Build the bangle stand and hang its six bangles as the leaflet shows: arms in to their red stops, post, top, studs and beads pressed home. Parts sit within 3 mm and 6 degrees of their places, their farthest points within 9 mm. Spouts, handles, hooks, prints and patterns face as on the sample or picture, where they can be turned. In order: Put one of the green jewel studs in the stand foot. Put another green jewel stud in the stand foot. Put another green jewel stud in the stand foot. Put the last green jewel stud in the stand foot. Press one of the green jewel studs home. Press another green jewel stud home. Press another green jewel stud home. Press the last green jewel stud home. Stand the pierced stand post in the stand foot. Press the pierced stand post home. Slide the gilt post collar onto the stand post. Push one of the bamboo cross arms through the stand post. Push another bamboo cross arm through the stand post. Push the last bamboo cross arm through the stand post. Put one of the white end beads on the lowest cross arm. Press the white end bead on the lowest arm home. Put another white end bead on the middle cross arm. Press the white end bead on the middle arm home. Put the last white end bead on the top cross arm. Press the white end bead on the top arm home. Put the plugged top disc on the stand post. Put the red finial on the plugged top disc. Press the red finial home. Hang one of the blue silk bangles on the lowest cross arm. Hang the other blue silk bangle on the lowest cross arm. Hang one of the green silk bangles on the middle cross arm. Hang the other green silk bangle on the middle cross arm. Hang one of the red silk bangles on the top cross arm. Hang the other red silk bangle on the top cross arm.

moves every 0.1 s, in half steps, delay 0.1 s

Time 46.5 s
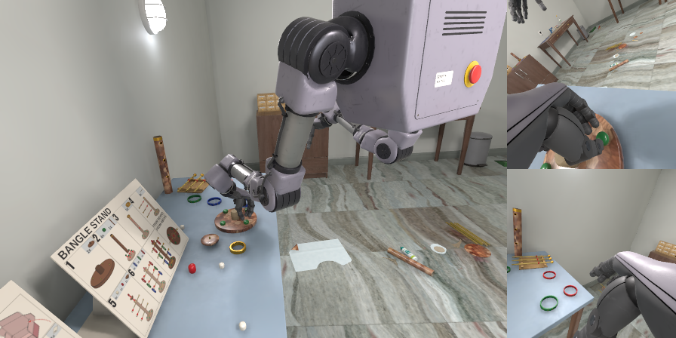C521 R546595567452588500452474584096t515488623i526605624m505606625r484606622l460602603e609580474 L480644489500600499439499421013t515468624i522439625m505442625r489460566l473463559e512583409

L499494498501468502500t500496500i500504500m500505500
L502502499500468500500i500504500m500505500
L503508501502470499500t500496500i500505500m500504500
L500512500503472501500t500496500i500505500
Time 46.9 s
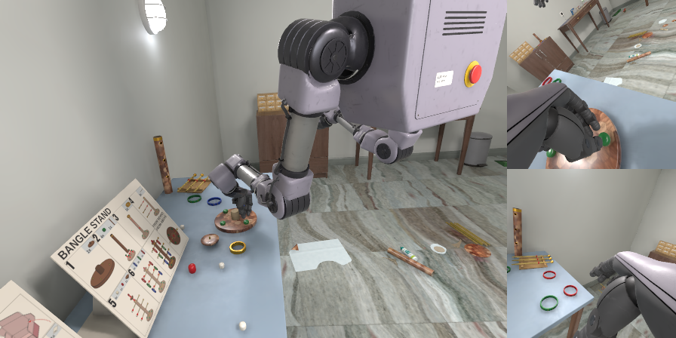C521 R546595567452588500452474584096t515488623i526605624m505606625r484606622l460602603e609580474 L480643489500600499460499408004t515464624i521444625m505448625r489460566l473463559e517585405

L499514498501480502500t500496500i500505500
L500512500500488500500t500496500
L501506502500494500500t500496500
Lt500499500m500501500
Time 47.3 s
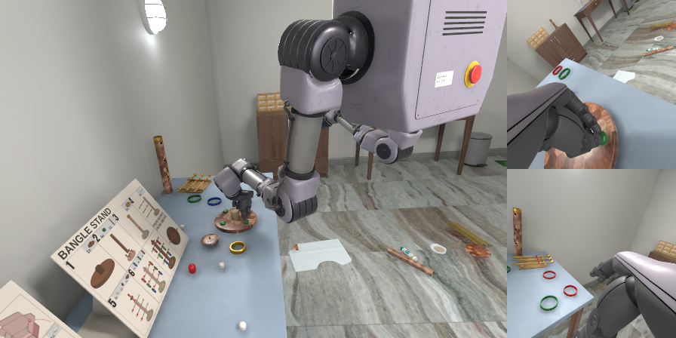C521 R546595567452588500452474584096t515488623i526605624m505606625r484606622l460602603e609580474 L480645489500600500472500404000t515460624i521448626m505449625r489460566l473463559e519586404

Lt501494498i500505498m500503498r500500499l500500499
Lt502487495i499508497m500507497r500500497l500500498
Lt502486495i499508497m500507497l500500497
L500502500t501495499i500503499m500501500r500500497
